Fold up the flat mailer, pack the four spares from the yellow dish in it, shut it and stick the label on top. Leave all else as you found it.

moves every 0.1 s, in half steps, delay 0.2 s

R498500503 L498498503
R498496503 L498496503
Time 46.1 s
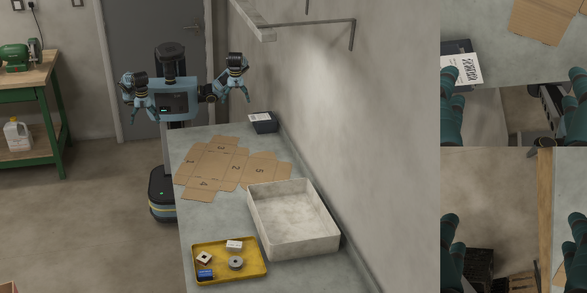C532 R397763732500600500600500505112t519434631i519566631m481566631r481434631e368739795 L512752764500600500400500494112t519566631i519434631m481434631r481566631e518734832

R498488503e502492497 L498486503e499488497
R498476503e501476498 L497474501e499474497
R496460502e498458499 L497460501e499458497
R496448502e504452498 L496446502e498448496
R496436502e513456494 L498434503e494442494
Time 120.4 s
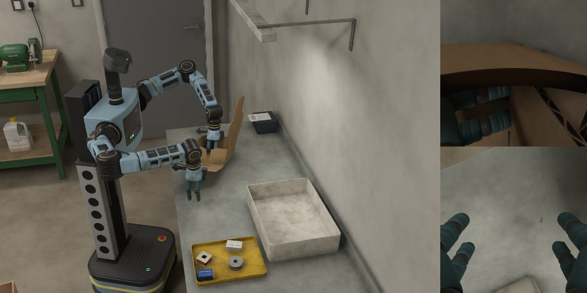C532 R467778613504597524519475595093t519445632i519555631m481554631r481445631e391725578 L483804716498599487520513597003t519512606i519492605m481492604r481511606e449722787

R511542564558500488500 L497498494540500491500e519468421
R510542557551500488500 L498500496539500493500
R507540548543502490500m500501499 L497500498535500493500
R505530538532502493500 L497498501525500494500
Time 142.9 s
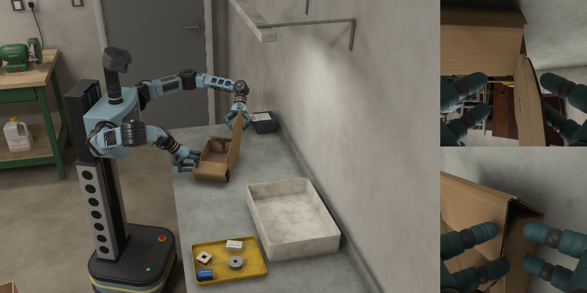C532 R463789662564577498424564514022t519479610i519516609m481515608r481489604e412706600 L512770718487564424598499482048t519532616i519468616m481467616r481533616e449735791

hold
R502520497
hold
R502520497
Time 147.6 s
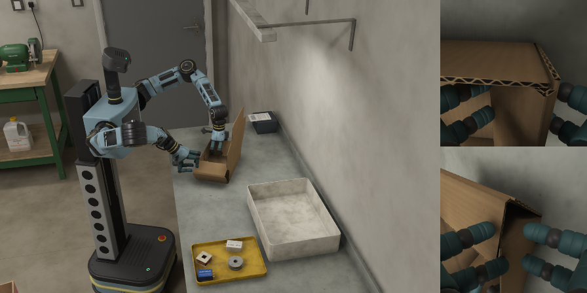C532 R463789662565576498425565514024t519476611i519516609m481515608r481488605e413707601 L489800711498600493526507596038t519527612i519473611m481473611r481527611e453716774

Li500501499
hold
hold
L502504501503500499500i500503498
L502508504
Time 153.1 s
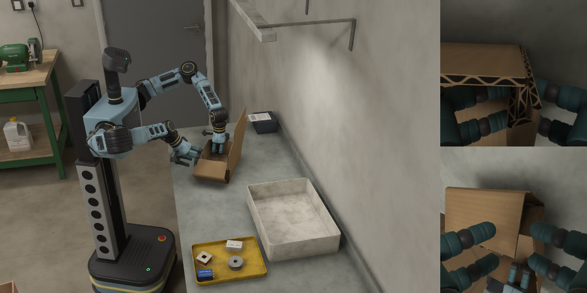C532 R463778656551586509421542544032t519475610i519524610m481524610r481476610e398707588 L490804714500600498525502597006t519513607i519491605m481491605r481512605e454719775

hold
hold
R500500500 L500500500500500500500
hold
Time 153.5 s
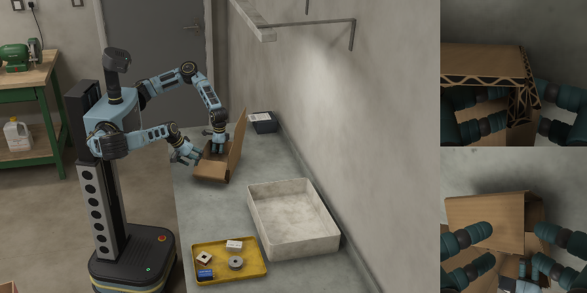C532 R463777654547587514421534551036t519474611i519526610m481526611r481474611e396709586 L490804713500600498525502597006t519513607i519491605m481491605r481512605e454718774

hold
Li500502499
hold
R497498498503502502500 L497504501
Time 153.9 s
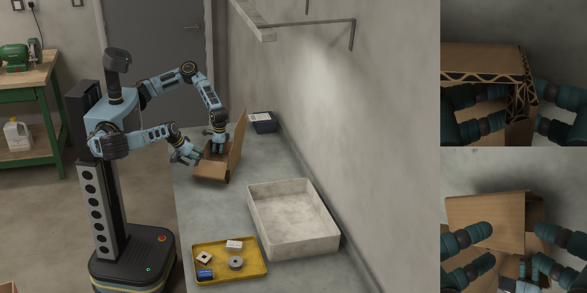C532 R463777654547587514421534551036t519474611i519526610m481526611r481474611e396709586 L491803713500600498525502597006t519513607i519491606m481490605r481512606e453718775

R498490492517508510500 L498512503499502502500
R500484481533518519500 L497516505
R505484468553530531500 L496518507
R511490458567542540500
R516498454576548545500 L497516505
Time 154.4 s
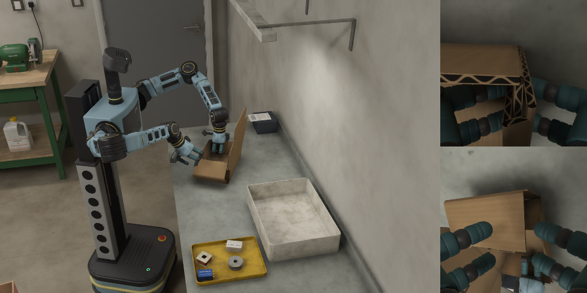C532 R463775653543588519422526557036t519474611i519526610m481526611r481474611e394711583 L491804714500600498526502597005t519513607i519491606m481490605r481512606e454718775

R517506455577552547500
R518514462574552551500
R520524470572554554500
R523532481567556560500
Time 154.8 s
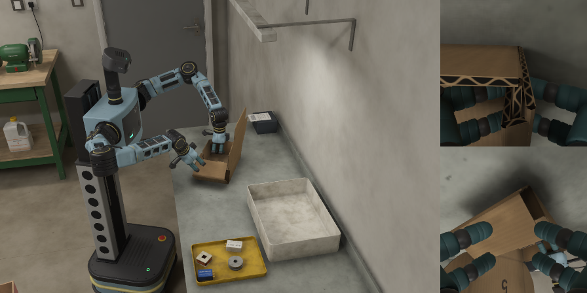C532 R465774646530584546439480577036t519474611i519526610m481526611r481474611e386721577 L491804714500600498526502597005t519512607i519491606m481490605r481512605e454719775

R523538488562556564500
R524546495558554567500e527530505
R522546499552550561500e523526504
R515534502536534542500
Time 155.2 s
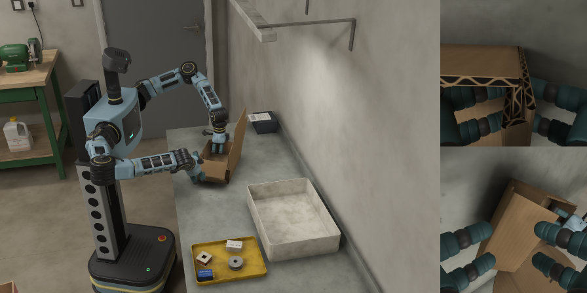C532 R468779642523569568479435573036t519474611i519526610m481526611r481474611e386729575 L491804714500600498526502597005t519512607i519491605m481490605r481511605e454719775

hold
hold
hold
hold
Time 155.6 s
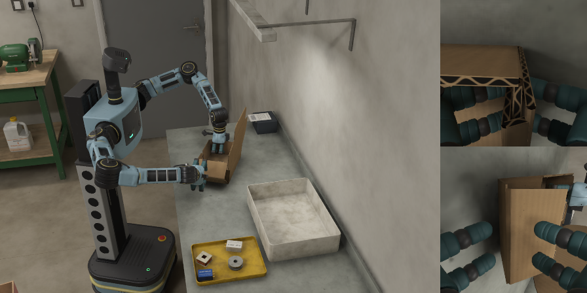C532 R471785642521557579515418556036t519474611i519526610m481526611r481474611e389732576 L491804714500600498526502597005t519512607i519491605m481490605r481511605e454719775

hold
hold
R500498504
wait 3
R505516512511500497500
R509534524520502493500
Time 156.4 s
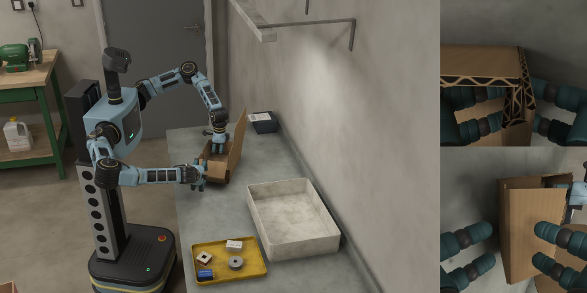C532 R471784642521557579515418555036t519474611i519526610m481526611r481474611e389732576 L491804714500600498526502597005t519512607i519491605m481490605r481511605e454719775

R511536537522502494500
R512526547515502495500
R513506552
R516494556
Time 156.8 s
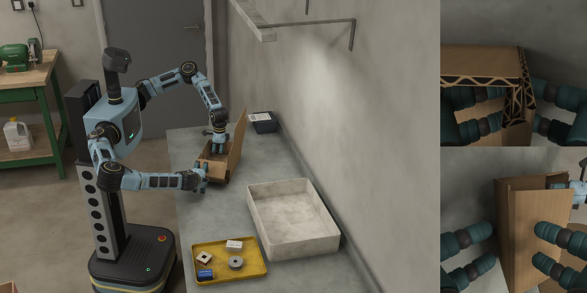C532 R472789646523549584513413547036t519474611i519526610m481526611r481474611e391736576 L491804714500600498526502597005t519512607i519491605m481490605r481511605e454719775

R514488555
R513486552496500502500
R512490551491500504500
R512492547486500504500
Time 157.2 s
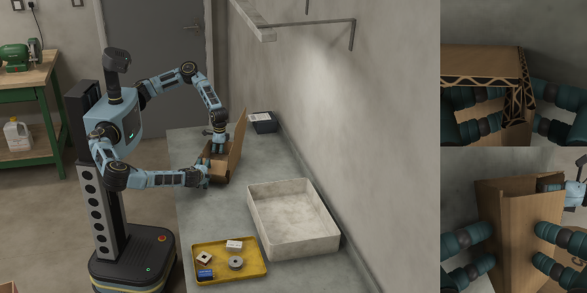C532 R475788656524548585512412546036t519474611i519526610m481526611r481474611e397736579 L491804714500600498526502597005t519512607i519491605m481490605r481511605e454719775

R507496535
hold
hold
hold
